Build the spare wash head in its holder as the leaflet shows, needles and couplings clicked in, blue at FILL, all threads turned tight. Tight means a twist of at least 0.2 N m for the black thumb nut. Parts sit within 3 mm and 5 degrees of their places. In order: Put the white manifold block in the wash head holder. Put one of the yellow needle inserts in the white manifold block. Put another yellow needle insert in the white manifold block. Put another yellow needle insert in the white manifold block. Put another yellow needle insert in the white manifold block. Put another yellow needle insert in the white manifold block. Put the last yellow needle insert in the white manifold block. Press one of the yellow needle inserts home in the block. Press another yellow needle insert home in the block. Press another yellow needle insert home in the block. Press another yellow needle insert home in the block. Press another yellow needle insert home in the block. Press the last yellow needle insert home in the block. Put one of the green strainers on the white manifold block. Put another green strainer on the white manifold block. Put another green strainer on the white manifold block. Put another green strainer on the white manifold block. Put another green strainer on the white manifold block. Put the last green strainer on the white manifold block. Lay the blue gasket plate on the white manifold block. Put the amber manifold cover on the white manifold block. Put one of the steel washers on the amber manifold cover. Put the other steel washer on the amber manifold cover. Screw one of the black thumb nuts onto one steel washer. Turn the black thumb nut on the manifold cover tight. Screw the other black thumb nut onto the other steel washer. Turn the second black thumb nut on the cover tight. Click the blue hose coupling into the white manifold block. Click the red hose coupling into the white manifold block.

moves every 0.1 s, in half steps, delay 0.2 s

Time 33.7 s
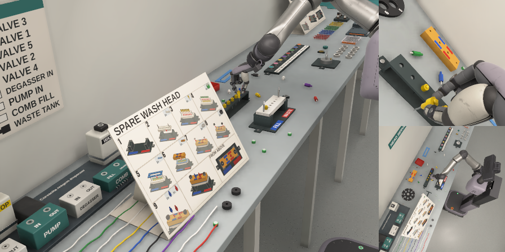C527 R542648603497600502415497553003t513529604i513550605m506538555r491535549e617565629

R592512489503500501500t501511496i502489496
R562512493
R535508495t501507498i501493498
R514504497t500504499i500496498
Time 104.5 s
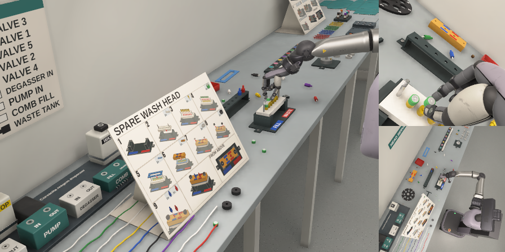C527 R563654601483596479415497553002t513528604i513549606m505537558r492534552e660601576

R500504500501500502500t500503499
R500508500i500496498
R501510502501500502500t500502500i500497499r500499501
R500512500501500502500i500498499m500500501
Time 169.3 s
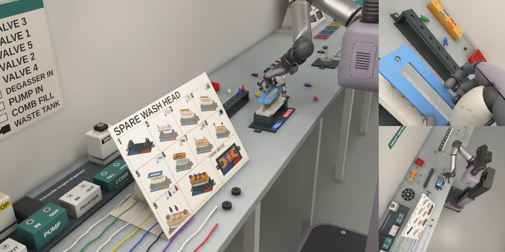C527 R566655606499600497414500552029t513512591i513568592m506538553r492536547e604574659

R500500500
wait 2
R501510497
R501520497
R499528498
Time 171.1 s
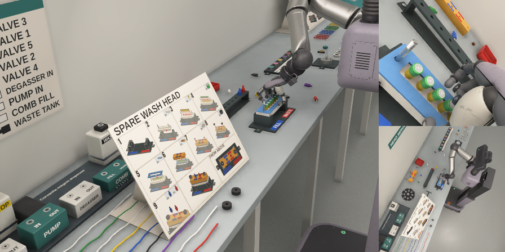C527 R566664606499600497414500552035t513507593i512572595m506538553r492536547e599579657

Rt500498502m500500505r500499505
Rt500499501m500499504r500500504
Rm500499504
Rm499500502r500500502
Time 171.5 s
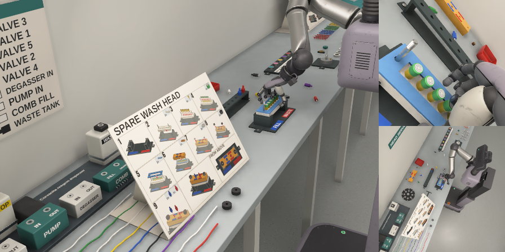C527 R566664606499600497414500552041t513503597i513576599m506537560r492534554e599579657

Rm499500502
Rm499500502
Rm500500502
R500494500m500500502
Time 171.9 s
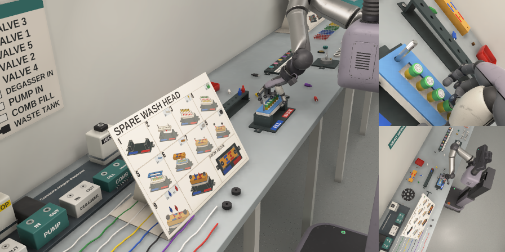C527 R566664606499600497414500552040t513503598i513576599m505536561r492534555e599579657

R500482500
R500472500m500501502
R501466497m501500500
R501470497m500500499
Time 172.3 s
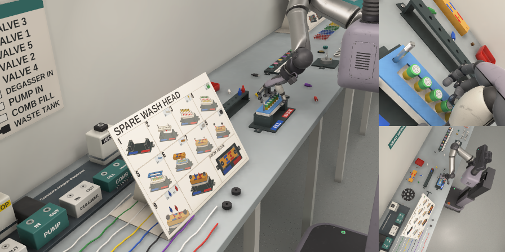C527 R566663606499600497414501552040t513503598i513576599m505536563r492534555e600578657

Rm500500499
hold
hold
hold
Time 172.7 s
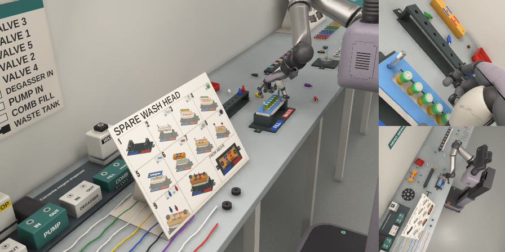C527 R566658606499600497414501552041t513503598i513576599m505537563r492534555e602575658

hold
Rt500499501i500502502m500500503r500500501
Rt500495505i501506505m499504518r500499511
Rt501490506i503509506m498522536r499506532
Rt501488504i505510503m499543537r497537545
Ri504505502m499544524r497552535
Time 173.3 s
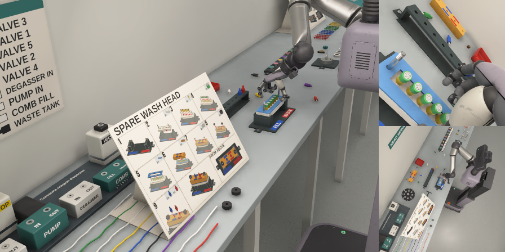C527 R566658606499600497414500552044t513502599i513579601m505536568r492533558e602575658

Rt499496500i502503500m500531508r499545515
Rm500517501r500527500
Rr500512498
Rr500506499
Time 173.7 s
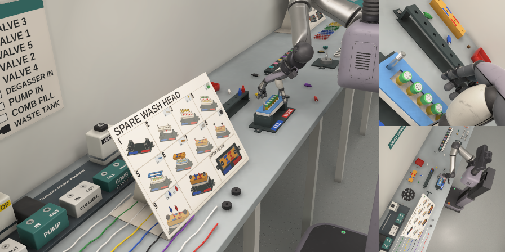C527 R566658606499600497414500552081t513490603i518589604m504584606r489581604e602575658

R498496501t500504501i500496501m500497499r500496500
R489482504t500508501i500491501m500494499r500495500
R473464513t500507502i500496501m500497500r500493500
R442454527t500504500i500498500m500497500r500498500
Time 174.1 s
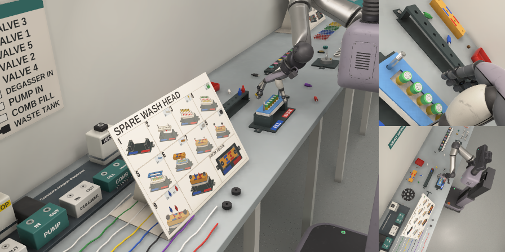C527 R566658606499600497414501552081t512492604i518586605m504587605r489586602e602575658

R413454541t500501500m500499500r500496500e522494524
R391462550502498499500t500505500i500496500m500497500e513506521
R378472557t500501500i500498500m500499500
R373482561t500504500m500498500
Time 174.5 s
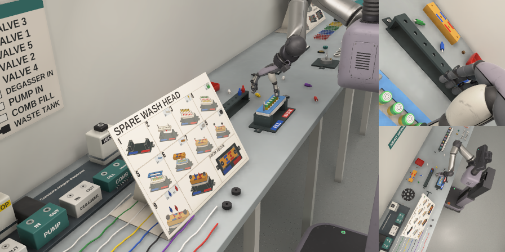C527 R556652611499600498414501552073t513497605i518582606m504583605r489581602e606573661

R372490561t500500499i500499500m500497500
R372498561503500501500t500502500m500499500
R371504560t500499500m500498500
R371512560503498501500
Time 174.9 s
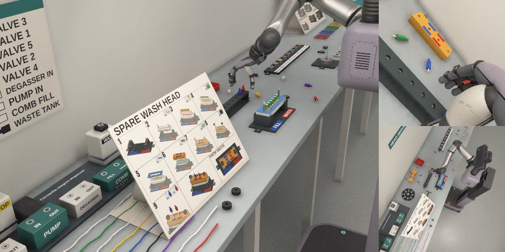C527 R536649621500600498414501551067t513501605i517579606m504581605r489580602e604577661

R373518559
R378528557
R388538553503500501500
R415548540503500501500
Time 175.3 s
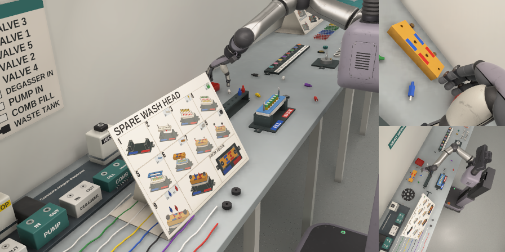C527 R515651631500600499414501550067t513500605i517579606m504580605r489580602e596585656

R443548525
R470536512
hold
hold
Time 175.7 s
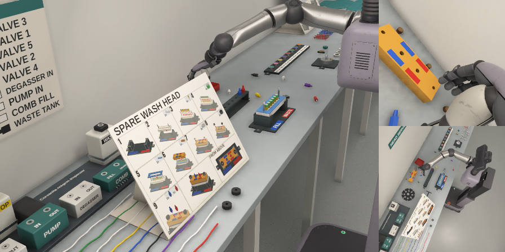C527 R501658638501600500414501550067t513500605i517579606m504580605r489580602e591595650

hold
hold
hold
hold
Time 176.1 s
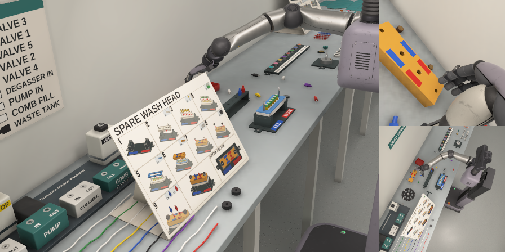C527 R500660638500600500414500550067t513500605i517579606m504580605r489580602e590596650

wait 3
B503504500
B512513500
R499498496 B522524500
B528530501
B527529501
